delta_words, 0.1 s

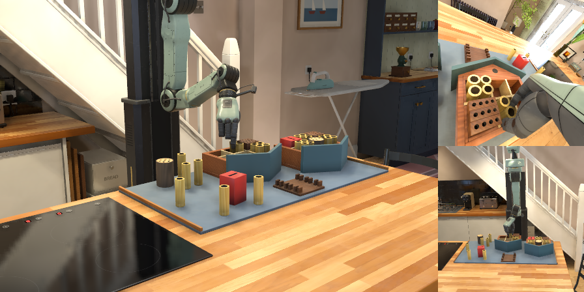R 50 459 1837, 4 100 4, -10 4 -99, 12, tips 20 35 149, 21 77 150, 8 53 80, -13 49 72. Base. Camera 1494, 0 25 97, 100 0 0

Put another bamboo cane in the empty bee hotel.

R down 1 tipaway 0 close 12t501506499i501494499m500499501r500500500 B500500500
